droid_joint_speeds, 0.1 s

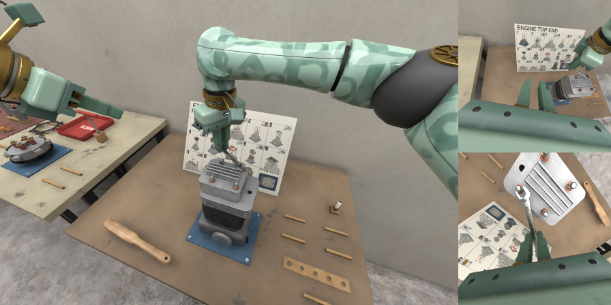R joints 116 4 -97 72 141 -109 67, 529 20 285, 1 0 -100, -58 81 -1, 10. L joints 100 70 -58 125 -115 88 -2, 492 236 405, 59 -40 -70, -57 -82 0, 15. Torso joints 266. Base. Head 0 41. Camera 180 0 568, 75 0 -66, 0 -100 0

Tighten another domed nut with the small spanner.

[0.05, 0.11, -0.09, 0.03, 0.04, 0.07, 0.30, 1.00, 0.01, -0.01, 0.00, 0.01, -0.01, 0.01, 0.01, 0.86, 0.000, 0.000, 0.000, 0.00, 0.00, 0.00]
